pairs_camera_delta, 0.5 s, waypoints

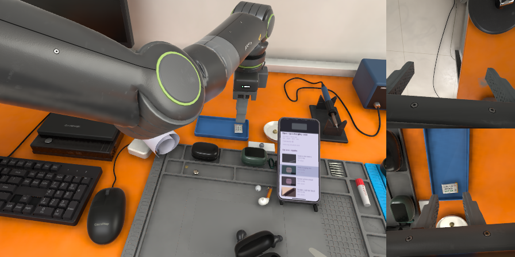R 111 -40 655, 2 74 67, 12 -67 73, 36. L -875 -300 740, 2 74 67, 99 10 -13, 110. Camera 475, -2 -74 -67

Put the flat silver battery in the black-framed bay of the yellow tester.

R: position x=+0 y=+32 z=+28 rotation rx=+0.0 ry=-0.4 rz=-0.3 | L: position x=+0 y=+0 z=+0 rotation rx=+0.1 ry=+0.0 rz=+0.0
